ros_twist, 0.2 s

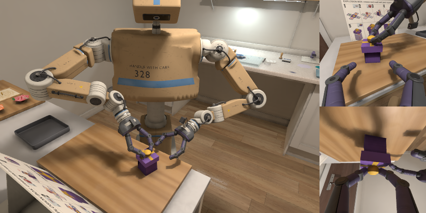R 381 -43 981, 52 56 -65, -73 68 0, 23, tips 0 -19 146, 0 20 146. L 331 33 943, 55 -77 -31, -81 -58 0, 80, tips 0 48 146, 0 -48 147. Base. Camera 969 -17 1530, -86 4 -51, 3 100 1

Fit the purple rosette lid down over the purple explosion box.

right_twist: {linear: {x: 0.000, y: 0.002, z: 0.000}, angular: {x: 0.00, y: 0.00, z: 0.00}}
right_gripper: {position: 0.009}
right_thumb: {thumb_x: 0.000, thumb_y: 0.000, thumb_z: 0.000}
right_index: {index_x: 0.000, index_y: 0.000, index_z: 0.000}
left_twist: {linear: {x: -0.053, y: 0.069, z: 0.075}, angular: {x: 0.00, y: 0.00, z: 0.00}}
left_gripper: {position: 0.080}
left_thumb: {thumb_x: 0.000, thumb_y: 0.000, thumb_z: 0.000}
left_index: {index_x: 0.000, index_y: 0.000, index_z: 0.000}
cmd_vel: {linear: {x: 0.000, y: 0.000}, angular: {z: 0.00}}
